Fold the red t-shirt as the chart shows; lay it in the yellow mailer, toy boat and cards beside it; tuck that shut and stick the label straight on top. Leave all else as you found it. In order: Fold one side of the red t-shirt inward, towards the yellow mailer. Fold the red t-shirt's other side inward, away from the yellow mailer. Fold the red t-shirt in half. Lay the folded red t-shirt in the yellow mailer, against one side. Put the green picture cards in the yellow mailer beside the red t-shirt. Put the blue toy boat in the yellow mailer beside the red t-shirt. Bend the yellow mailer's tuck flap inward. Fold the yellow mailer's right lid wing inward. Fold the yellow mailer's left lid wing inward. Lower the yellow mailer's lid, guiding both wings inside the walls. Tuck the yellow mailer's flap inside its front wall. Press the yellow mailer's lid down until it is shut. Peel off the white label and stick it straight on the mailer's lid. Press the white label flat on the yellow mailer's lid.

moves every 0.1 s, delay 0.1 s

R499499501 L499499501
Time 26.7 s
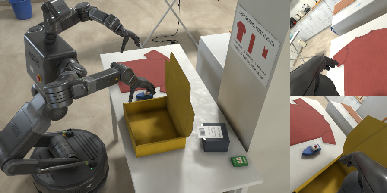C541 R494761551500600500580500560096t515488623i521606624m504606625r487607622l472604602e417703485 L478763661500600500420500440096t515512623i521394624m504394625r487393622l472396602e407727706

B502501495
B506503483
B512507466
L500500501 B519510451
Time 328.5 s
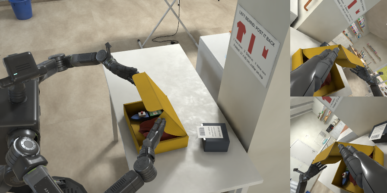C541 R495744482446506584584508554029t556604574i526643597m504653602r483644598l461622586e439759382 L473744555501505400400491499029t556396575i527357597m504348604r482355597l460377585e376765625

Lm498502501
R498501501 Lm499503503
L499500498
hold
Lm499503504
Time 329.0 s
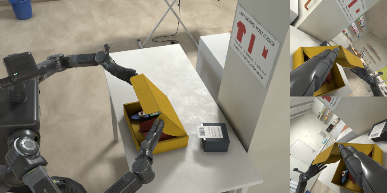C541 R494745482446506584584508554029t556604574i526643597m504653602r483644598l461622586e439760382 L472745555501505400400491499029t556396575i527357597m504348603r482355597l460377585e376765625

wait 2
R495504500 L496504497m500501502
R492508499m498496504 L493509496m500501501
R490512498 L491511496
R490512498 L491511496m499502502
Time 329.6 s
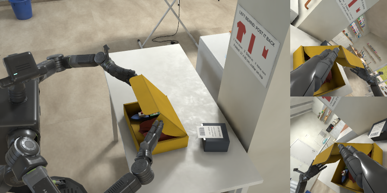C541 R493747481446506584584508554029t556604574i526643597m504653602r483644598l461622586e438760381 L471747554501505400400491499029t556396575i527357597m505347603r482355597l460377585e374766625

R490512499e493510498 L491511496m499501501
R490512499m499497503e493511499 L491512496
R491513499 L492512497m498500501
R491512499 L492512497
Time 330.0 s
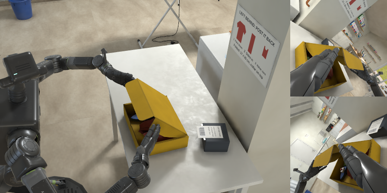C541 R489752480446506584584509554029t556604574i526643597m504653602r483644598l461622586e434763379 L467752553501505400400491499029t556396575i527357597m505347603r482355597l460377585e370767625

R492513499 L493512497m498501501
R492513499m498497504 L493512497m499502502
R493513499e495511501 L494512497
R493511500e495512502 L495511497m499501500
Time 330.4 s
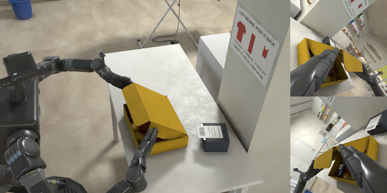C541 R487757479446505584584509554029t556604574i526643597m504653602r483644598l461622586e431765378 L465757552500505400400491499029t556396575i527357597m504347602r482355597l460377585e367769624

R494511500 L496511498
R495510500 L496510498m500501500
R496511500m498497503 L496510498m500502502
R496511500 L496510498m500500501
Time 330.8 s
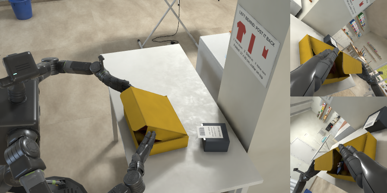C541 R486761479446506584584509554029t556604574i526643597m504653603r483644598l461622586e429768378 L463761552500505400400491499029t556396575i527357597m504347601r482355597l460377585e365771624

R496511500m498498502 L497510498m500500501
R496510501 L497509498m500501502e499503499
R497506501 L498506499
hold
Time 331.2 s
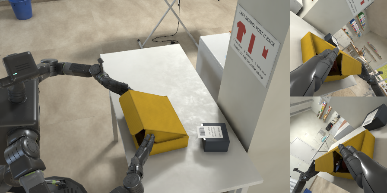C541 R485765479446506584584509554029t556604574i526643597m504653603r483644598l461622586e428769378 L462765551500505400400490499030t556396575i527357597m504345601r482355597l460377585e364772624

R498500501m498498502 Lm500503503
hold
Rm499499501 Lm500503503
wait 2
R500499494 L498499501
R502497489499499500500e498504500 L498499504m500503504
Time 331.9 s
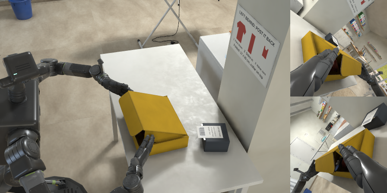C541 R484766479445505584584509554029t556604574i526643597m504653602r483644598l461622586e428769378 L462765552500505400400491499030t556396575i527357597m504346601r482355597l460377585e364772624

R503492489495499496500 L498499504
R504487493490498491500
R506480495486498487500m501501499
R507479496484499487500 Lm500501501
